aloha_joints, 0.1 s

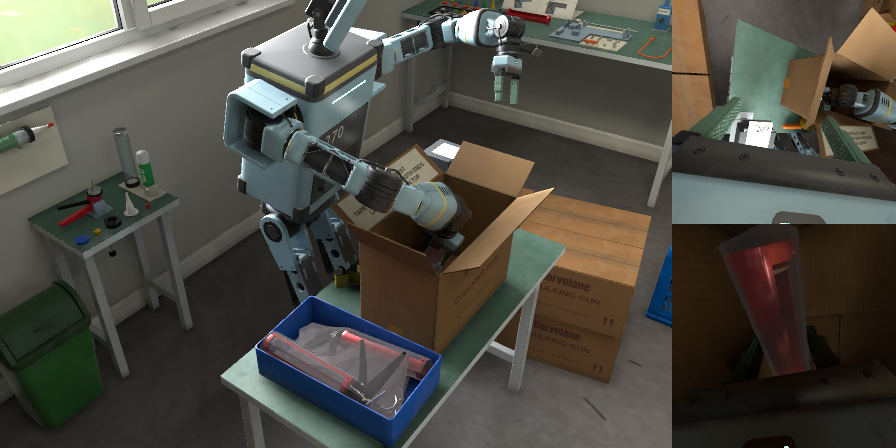R joints 85 -1 -120 66 -70 59 -27, 374 39 83, -32 11 -94, 95 -4 -32, 56. L joints 101 81 -74 105 -69 83 23, 423 395 460, 22 -42 -88, -10 -91 41, 110. Torso joints 505. Base. Camera 1005 -1401 1293, -46 68 -57, 84 54 -3
[1.761, 1.415, -1.286, 1.828, -1.196, 1.450, 0.401, 1.00, 1.492, -0.018, -2.087, 1.153, -1.225, 1.032, -0.472, 0.51, 0.505, 0.000, 0.000, 0.000]

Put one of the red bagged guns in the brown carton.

[1.760, 1.415, -1.286, 1.828, -1.195, 1.449, 0.401, 1.00, 1.421, -0.014, -2.077, 1.088, -1.228, 0.977, -0.497, 0.43, 0.505, 0.000, 0.000, 0.001]
